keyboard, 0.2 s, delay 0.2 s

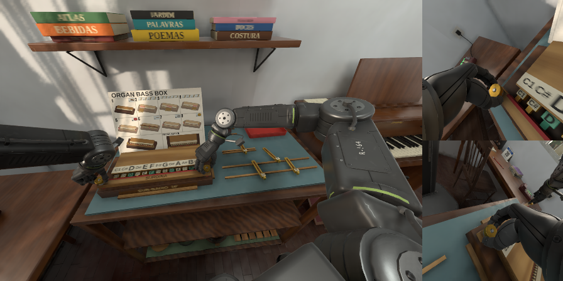R -14 427 343, 1 100 0, -81 1 -58, 26, tips 14 21 104, 20 59 105, 5 60 105, -8 34 48, -18 34 43. L -391 424 288, 0 100 0, 100 0 -8, 27, tips 15 -21 104, 20 -60 105, 5 -60 105, -9 -35 47, -18 -35 42. Base. Head -24 40. Camera 520, 0 64 76, 100 0 0

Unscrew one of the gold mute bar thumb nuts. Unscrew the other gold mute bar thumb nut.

R> a1 f1 s2 e20 z10 ring 0 0 3 little 1 -1 3 L> a1 e20 z7
